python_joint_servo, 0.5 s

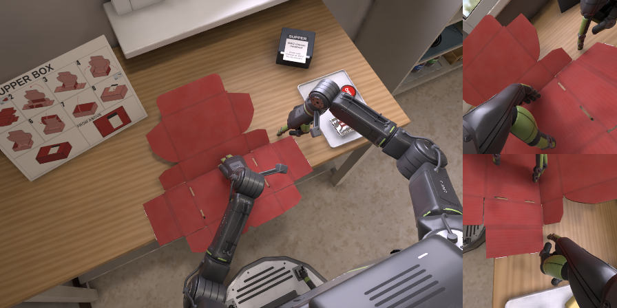R joints 46 37 -50 75 60 -82 -27, 501 -276 819, -28 -36 -89, 54 70 -46, 0, tips 29 83 80, 20 136 104, 6 40 64, -10 38 59, -13 28 93. L joints 25 1 -45 93 -2 -86 41, 461 -16 812, -10 2 -99, -99 7 10, 88, tips 15 5 124, 21 -99 125, 4 -98 125, -13 -99 121, -28 -99 105. Torso joints 464. Base. Camera 148 166 1885, 34 -17 -92, -42 -91 1
right.servo_j([0.810, 0.649, -0.865, 1.310, 1.042, -1.427, -0.474])
right.gripper.move(0.000)
right.move_thumb(0.029, 0.083, 0.080)
right.move_index(0.020, 0.136, 0.104)
right.move_middle(0.006, 0.040, 0.064)
right.move_ring(-0.010, 0.038, 0.059)
right.move_little(-0.013, 0.028, 0.093)
left.servo_j([0.430, 0.023, -0.791, 1.622, -0.042, -1.503, 0.722])
left.gripper.move(0.088)
left.move_thumb(0.015, 0.005, 0.124)
left.move_index(0.021, -0.099, 0.125)
left.move_middle(0.004, -0.098, 0.125)
left.move_ring(-0.013, -0.099, 0.121)
left.move_little(-0.028, -0.099, 0.105)
torso.move(0.464)
base.move(0.000, 0.000, 0.000)

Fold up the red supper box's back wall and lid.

right.servo_j([0.755, 0.648, -0.734, 1.195, 1.212, -1.206, -0.732])
right.move_index(0.027, 0.143, 0.097)
right.move_little(-0.012, 0.028, 0.092)
left.servo_j([0.280, 0.098, -0.885, 1.836, -0.111, -1.548, 0.770])
left.gripper.move(0.089)
left.move_thumb(0.015, 0.006, 0.124)
